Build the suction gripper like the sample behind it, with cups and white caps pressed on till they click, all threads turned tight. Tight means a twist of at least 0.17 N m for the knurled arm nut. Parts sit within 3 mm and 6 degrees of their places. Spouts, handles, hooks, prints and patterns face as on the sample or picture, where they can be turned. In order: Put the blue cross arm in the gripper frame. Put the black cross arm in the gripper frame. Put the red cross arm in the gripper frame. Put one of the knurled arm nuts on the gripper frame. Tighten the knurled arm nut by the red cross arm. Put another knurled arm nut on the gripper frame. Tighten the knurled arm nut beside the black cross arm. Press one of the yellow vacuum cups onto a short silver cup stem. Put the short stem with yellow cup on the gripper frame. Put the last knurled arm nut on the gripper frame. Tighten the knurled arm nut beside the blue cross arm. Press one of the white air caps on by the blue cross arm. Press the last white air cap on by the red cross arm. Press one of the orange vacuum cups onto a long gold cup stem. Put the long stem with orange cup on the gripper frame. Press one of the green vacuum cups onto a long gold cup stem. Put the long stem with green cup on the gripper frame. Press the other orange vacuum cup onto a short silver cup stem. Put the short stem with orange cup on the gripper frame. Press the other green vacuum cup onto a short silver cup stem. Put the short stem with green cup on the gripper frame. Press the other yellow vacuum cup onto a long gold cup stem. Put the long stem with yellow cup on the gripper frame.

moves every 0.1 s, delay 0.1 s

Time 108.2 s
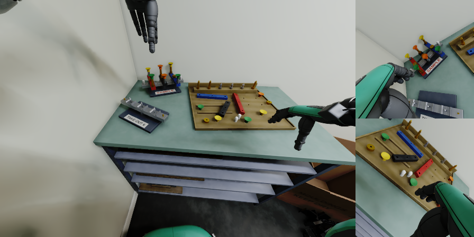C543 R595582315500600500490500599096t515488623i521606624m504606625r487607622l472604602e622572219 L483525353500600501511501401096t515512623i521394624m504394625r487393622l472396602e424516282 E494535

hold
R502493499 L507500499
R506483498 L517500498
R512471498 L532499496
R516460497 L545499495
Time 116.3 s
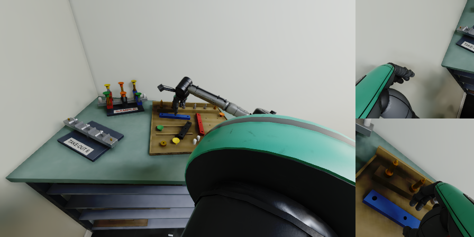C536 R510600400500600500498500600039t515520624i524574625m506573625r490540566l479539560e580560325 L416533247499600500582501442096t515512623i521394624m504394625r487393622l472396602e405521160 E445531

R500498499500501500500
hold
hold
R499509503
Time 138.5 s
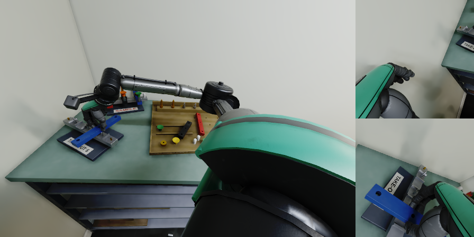C536 R434588337502600499408502539023t515529624i523567625m506567625r489542556l478542551e539547342 L416532246499600500582501442096t515512623i521394624m504394625r487393622l472396602e405520161 E445531

R500505500
R500505500
R501505500
R501504500
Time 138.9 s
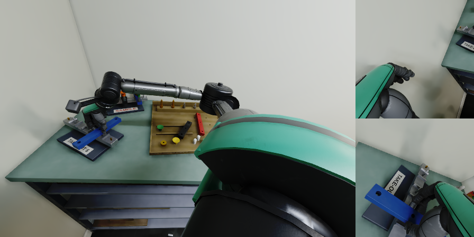C536 R434591337502600499408502539023t515529624i523567625m506567625r489542556l478542551e540548342 L416532246499600500582501442096t515512623i521394624m504394625r487393622l472396602e405520161 E445531

R500504500
R500505500
R500505499
R501504499
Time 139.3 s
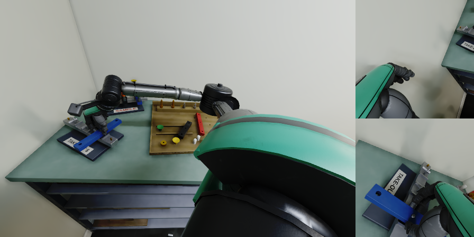C536 R434593337502600499408502539023t515529624i523567625m506567625r489542556l478542551e540549342 L416532246499600500582501442096t515512623i521394624m504394625r487393622l472396602e405520161 E445531

hold
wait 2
R500499500
Rt500510497i500496499m500495498r500501500
Rt500503500i500499500m500498500
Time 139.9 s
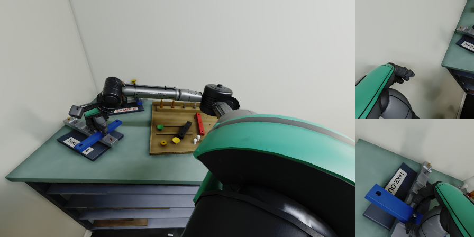C536 R434594337502600499408502539023t515529624i523567625m506567625r490542556l478542551e540549342 L416532246499600500582501442096t515512623i521394624m504394625r487393622l472396602e405520161 E445531

Rt500499500i500501500m500501500r500499500
Rt500499500i500501500m500501500r500499500
Rt500498500i500502500m500502500
Rt500498500i500503500m500503500
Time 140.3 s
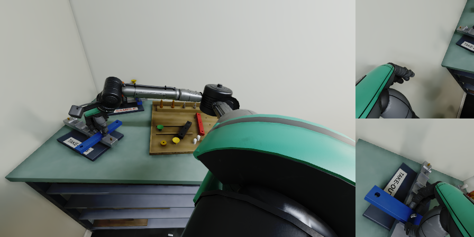C536 R434594337502600499408502539027t515527624i523569625m506569625r490542556l478542551e540549342 L416532247499600500582501442096t515512623i521394624m504394625r487393622l472396602e405520161 E445531

Rt500496500i500504500m500504500
Rt500495500i500502500r500500502l500499503
Ri500501500r500499506
hold
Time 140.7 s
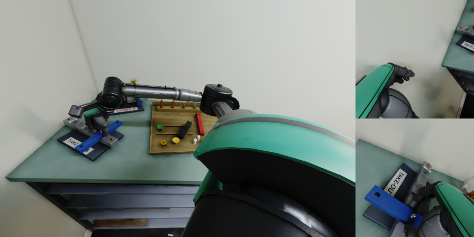C536 R434594337502600499408502539035t515522624i523572625m506573625r490541559l478541554e540549342 L416532247499600500582501442096t515512623i521394624m504394625r487393622l472396602e405520161 E445531

Rr500499503l501498503
Rr500500502l501498503
Rr500500502l501499503
Rr500501503l501499502
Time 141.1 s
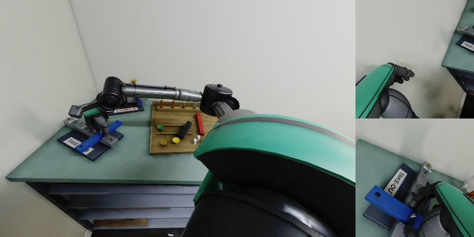C536 R434594337502600499408502539036t515521624i523572625m506573625r490540563l479539557e540549342 L416532247499600500582501442096t515512623i521394624m504394625r487393622l472396602e405520161 E445531

Rr500500502l500500502
R500498500t500499500i500502500m500501500r500500502
R501489500
R503478503l500500501
R515473513t500499500
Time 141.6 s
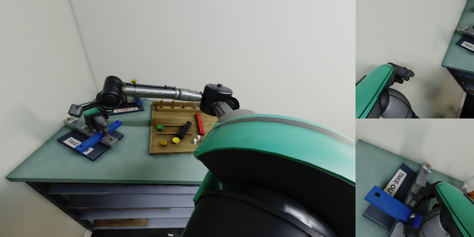C536 R434591337502600499408502539038t515521624i523574625m506573625r490540566l478539559e540548342 L416532246499600500582501442096t515512623i521394624m504394625r487393622l472396602e405520161 E445531

R529475524500501500500
R541484530
R547494530
R549502528
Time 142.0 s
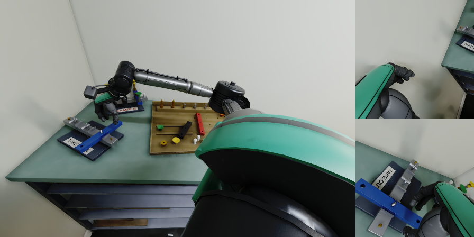C536 R447583347502600500408502540039t515520624i523574625m506574625r490541566l478539560e555545340 L416532247499600500582501442096t515512623i521394624m504394625r487393622l472396602e405520161 E445531

R550505525
R551507523500501500500
R552508521
R553510519
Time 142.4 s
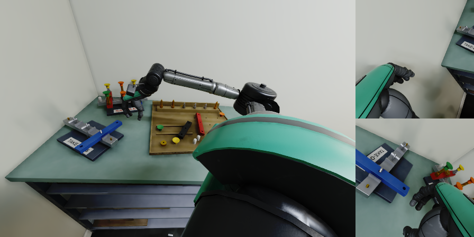C536 R468585358501600500409501541039t515520624i523574625m506574625r490541566l478539560e575541331 L416532246499600500582500442096t515512623i521394624m504394625r487393622l472396602e405520161 E445531

R553511516499500501500
R553512514e535491469
R553513513500501500500e531494469
R554513511
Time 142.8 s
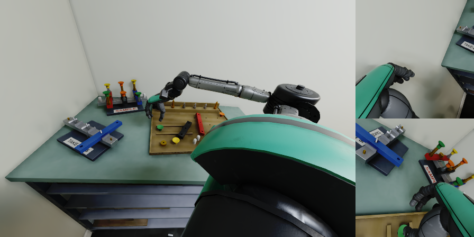C536 R490590365500600500409500541039t515520624i523574625m506574625r490541566l478539560e590537318 L416532247499600500582500442096t515512623i521394624m504394625r487393622l472396602e405520161 E445531

R554514509
R554514506500500500500
R551514504
R542513502500501500500
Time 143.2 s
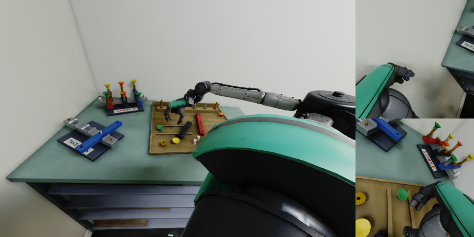C536 R513596368500600500409500542039t515520624i523574625m506574625r490541566l478539560e600535305 L416533247499600500582500442096t515512623i521394624m504394625r487393622l472396602e405520161 E445531

R530511501
R515506500
R505502500
hold
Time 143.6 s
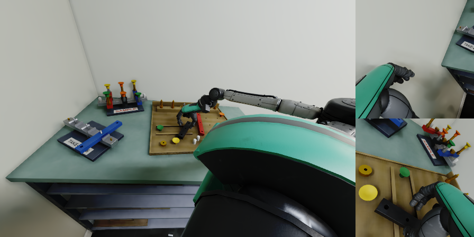C536 R523600368500600500409500542039t515520624i523574625m506574625r490541566l478539560e602535300 L416533247499600500582501442096t515512623i521394624m504394625r487393622l472396602e405520161 E445531

hold
R500506500
R501511500
R501514500
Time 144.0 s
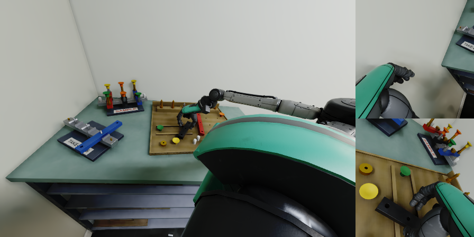C536 R524602368500600500409500542039t515520624i523574625m506574625r490541566l478539560e602535301 L416533247499600500582501442096t515512623i521394624m504394625r487393622l472396602e405520161 E445531

R501512500e500506501
R500508500e500505501
R500502500
hold
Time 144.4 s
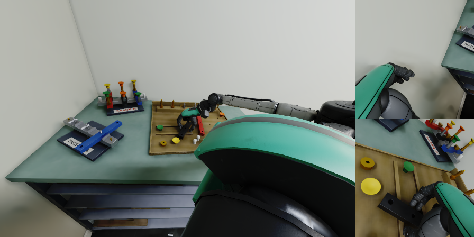C536 R524605369500600500409500542039t515520624i523574625m506574625r490541566l478539560e602536301 L416533247499600500582501442096t515512623i521394624m504394625r487393622l472396602e405520161 E445531

hold
R500500500t500503500i500498500m500497500
Rt500509500i500492500m500492500
R500501500t500505500i500494500m500495500
Rt501505499i500498500m500498499r500500499l501501499
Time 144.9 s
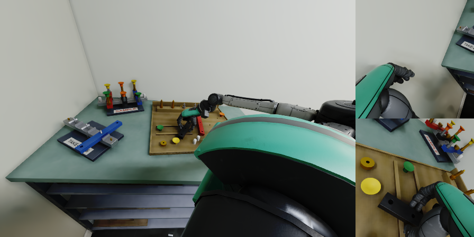C536 R524606369500600500409500542027t515526624i523568625m506568625r490541566l478539560e602536301 L416533247499600500582501442096t515512623i521394624m504394625r487393622l472396602e405520161 E445531

Rt501508498i500497499m500497498r500500497l501501498
Rt501513497i499495499m500494498l501501497
Rt501512497r500500497
Ri499494499m499494499r500500497l501500498
Rt501512497m499493498l500500498
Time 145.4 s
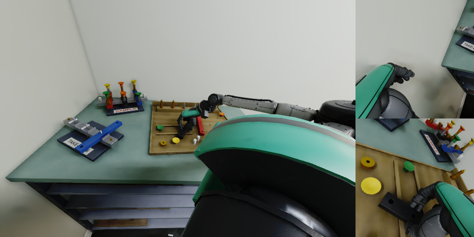C536 R524606369500600500409500542024t515529624i523568625m507567625r490541563l479540557e602536301 L416533247499600500582501442096t515512623i521394624m504394625r487393622l472396602e405520161 E445531

Rr500500497l500500498
Rl500500498
R500498500
R499489500r500501497l500501498
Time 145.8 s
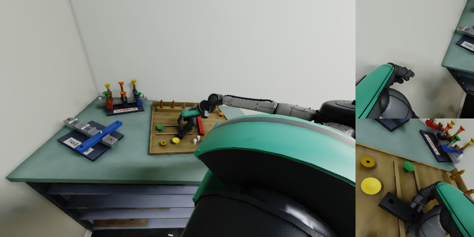C536 R524606369500600500409500542023t515529624i523567625m506567625r490540560l479540554e602536301 L416533247499600500582501442096t515512623i521394624m504394625r487393622l472396602e405520161 E445531

R496478499500499500500
R482470496
R466468493t500512497r500501498l500501498
R454472490499499500500
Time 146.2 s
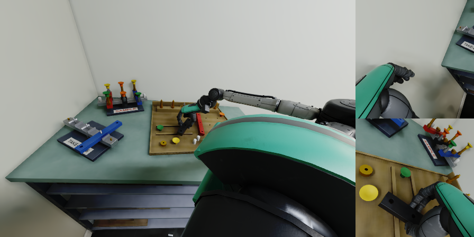C536 R519597368500600500409500542023t515529624i523567625m506567625r490541557l478541552e600535303 L416533247499600500582501442096t515512623i521394624m504394625r487393622l472396602e405520161 E445531

R448479489
R446484489
R445487489500499500500
R445489488
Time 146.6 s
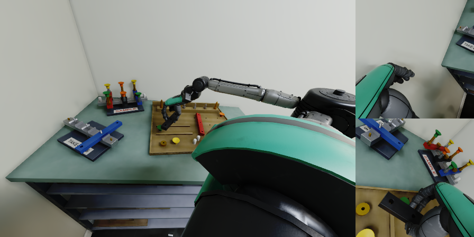C536 R498588363500600499409501541023t515529624i523567625m506567625r490542556l478541551e592535316 L416533247499600500582501442096t515512623i521394624m504394625r487393622l472396602e405520161 E445531

R445491488500499500500
R445492488
R444493488500499500500
R444494488
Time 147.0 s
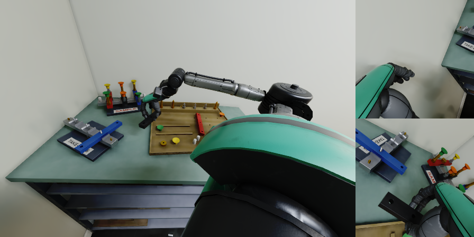C536 R474585358501600498408501540023t515529624i523567625m506567625r490542556l478541551e576541331 L416533247499600500582501442096t515512623i521394624m504394625r487393622l472396602e405520161 E445531

R444494488500499500500
R444495488e447509522
R444496488e447507517
R444496489501499501500
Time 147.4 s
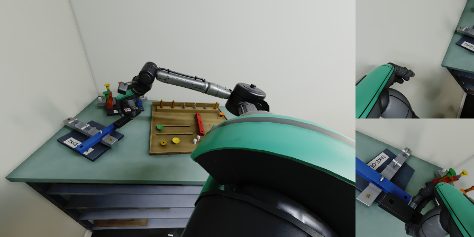C536 R450583353501600498408502539023t515529624i523567625m506567625r490542556l478541551e554545340 L416533247499600500582501442096t515512623i521394624m504394625r487393622l472396602e405520161 E445531

R444498488
R445499488500499500500
R446500488500499500500
R455502491
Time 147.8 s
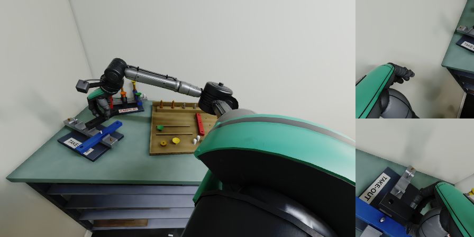C536 R427583348502600497407503537023t515529624i523567625m506567625r490542556l478541551e530549342 L416533247499600500582501442096t515512623i521394624m504394625r487393622l472396602e405520161 E445531

R467503493
R483502497
hold
hold
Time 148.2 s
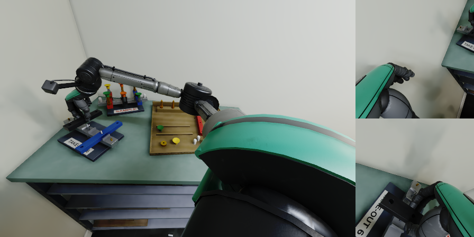C536 R415584345502600497407503537023t515529624i523567625m506567625r490542556l478541551e521549340 L416533247499600500582501442096t515512623i521394624m504394625r487393622l472396602e405520161 E445531

hold
hold
R500501500
R501504499499499501500
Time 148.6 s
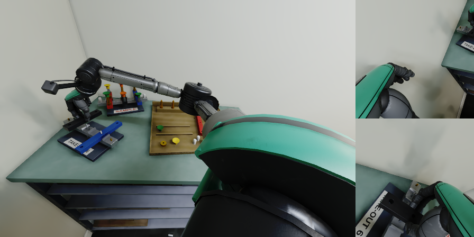C536 R415584345501600497407502537023t515529624i523567625m506567625r490542556l478541551e521550340 L416533247499600500582501442096t515512623i521394624m504394625r487393622l472396602e405520161 E445531

R501505499
R501505499e503499501
R501505499
R501505500
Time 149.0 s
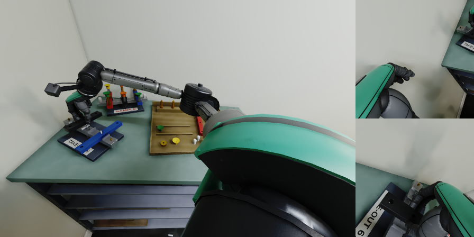C536 R415586345500600497407502536023t515529624i523567625m506567625r490542556l478541551e522550341 L416533247499600500582501442096t515512623i521394624m504394625r487393622l472396602e405520161 E445531

R500505500
R500505500
R500505499
R501505500
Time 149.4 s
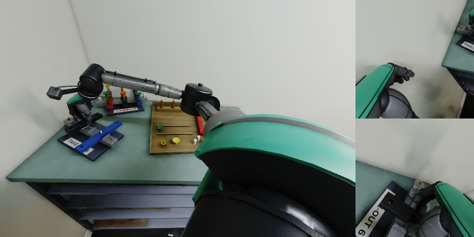C536 R415589345500600497407502536023t515529624i523567625m506567625r490542556l478541551e522550341 L416532247499600500582501442096t515512623i521394624m504394625r487393622l472396602e405520161 E445531

R501505500
R500505500
R500505499
R500505499
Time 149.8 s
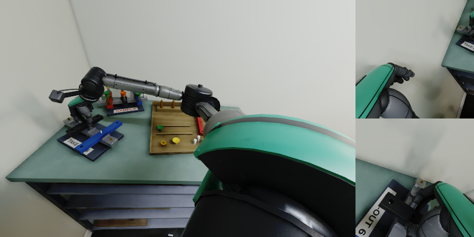C536 R415591345500600497407502536023t515529624i523567625m506567625r490542556l478541551e523551341 L416533247499600500582501442096t515512623i521394624m504394625r487393622l472396602e405520161 E445531

R501505500
R501507500
R500505500
R500502499
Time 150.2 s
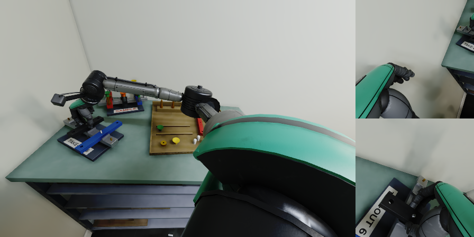C536 R415594345500600497407502536023t515529624i523567625m506567625r490542556l478541551e523552340 L416533247499600500582500442096t515512623i521394624m504394625r487393622l472396602e405520161 E445531

hold
hold
hold
hold
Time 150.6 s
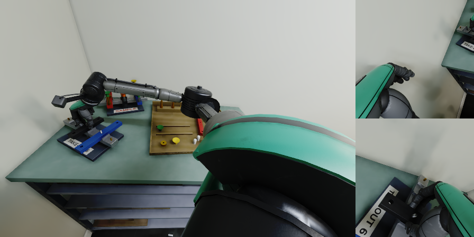C536 R415594345500600497407502536023t515529624i523567625m506567625r490542556l478541551e523552340 L416533247499600500582501442096t515512623i521394624m504394625r487393622l472396602e405520161 E445531

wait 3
Rt500508498i500496499m500495499r500501500
Rt500502500i500499500m500499500
Rt500499500i500501500m500501500r500499500
Rt500499500i500502500m500501500r500499500
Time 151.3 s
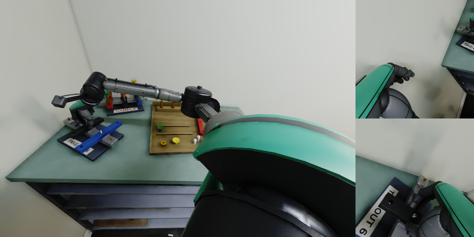C536 R415594345500600497407502536025t514528624i523568625m506568625r490542556l478541551e523552340 L416533247499600500582501442096t515512623i521394624m504394625r487393622l472396602e405520161 E445531

Rt500498500i500502500m500502500
Rt500498500i500503500m500503500
Rt500495500i500503500m500504500r500500501l500500501
Rm500502500r500499502l500499503
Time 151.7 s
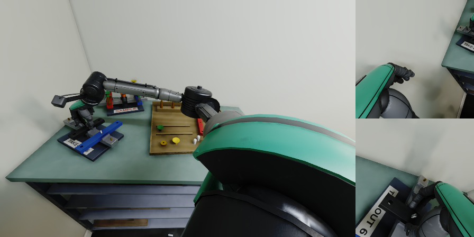C536 R415594345500600497407501536031t514525624i523571625m506571625r490542556l478541551e523552341 L416533247499600500582501442096t515512623i521394624m504394625r487393622l472396602e405520161 E445531

Rt501496500m500501500r500499506l501497504
Rr500499505l501498505
Rl500499503
Rr500500502l500500502
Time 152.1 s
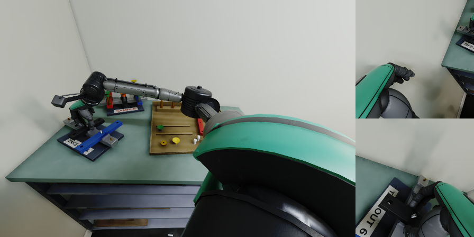C536 R415594345500600497407502536036t515521624i523572625m506572625r490540562l478539556e523552340 L416533247499600500582501442096t515512623i521394624m504394625r487393622l472396602e405520161 E445531

Rr500500502l500500502
hold
Rr500500502l501500502
R501497500t500499500i500501500m500502500r500500502
R501488500l500500502
R504478503r500500502l500500501
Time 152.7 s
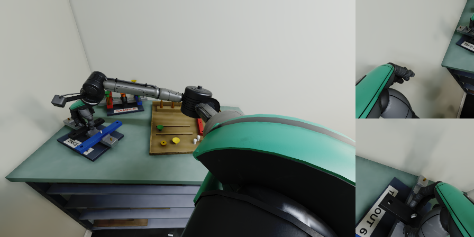C536 R416592345500600497407502536037t515521624i523573625m506573625r491540565l479539559e523552341 L416533247499600500582501442096t515512623i521394624m504394625r487393622l472396602e405520161 E445531

R518475511500498501500t500499500
R533477520501497502500
R544485525501497502500
R548493526501496502500e549493500
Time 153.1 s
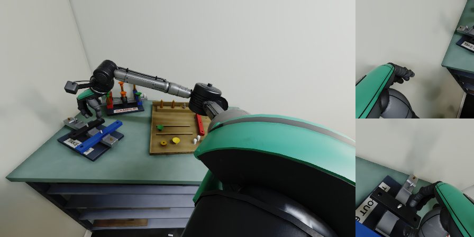C536 R427583352498600498406499533038t515520624i523573625m506574625r491540566l479539559e535549342 L416533247499600500582500442096t515512623i521394624m504394625r487393622l472396602e405520161 E445531

R549499525500496502500e550492497
R549500524500496502500
R550503522500496502500
R551503521501496502500
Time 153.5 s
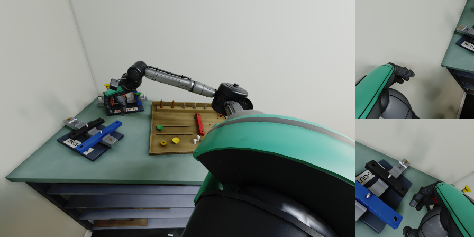C536 R448583362495600499404495528038t515520624i523573625m506574625r491540566l479539559e556546340 L416533247499600500582500442096t515512623i521394624m504394625r487393622l472396602e405520161 E445531

R551505520501497502500
R551506520501497502500
R551507519500496502500
R552507518500496502500
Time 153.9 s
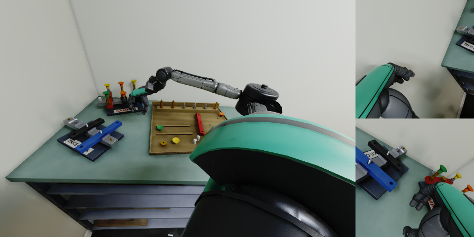C536 R469586371492600500403492522038t515520624i523573625m506574625r491540566l479539559e573542332 L416533247499600500582501442096t515512623i521394624m504394625r487393622l472396602e405520161 E445531

R552507517500497502500
R552507515501497502500
R552508514501496502500
R553509514500496502500
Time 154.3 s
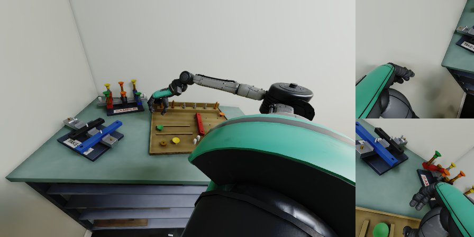C536 R491589377488599501402488518038t515520624i523573625m506574625r491540566l479539559e585537323 L416533247499600500582500442096t515512623i521394624m504394625r487393622l472396602e405520161 E445531

R553509513500496502500e518499482
R553509512501496502500e517502482
R553510511501496502500
R553510510500496502500
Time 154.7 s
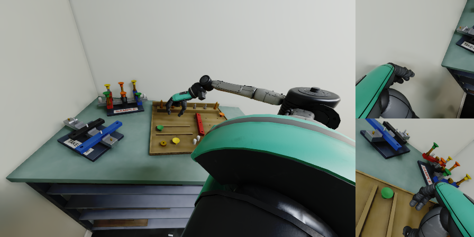C536 R513593383485599501402485512038t515520624i523573625m506574625r491540566l479539559e593537315 L416533247499600500582501442096t515512623i521394624m504394625r487393622l472396602e405520161 E445531

R553510509500496502500
R553511508500496502500
R553512506501496502500
R550511505501496502500
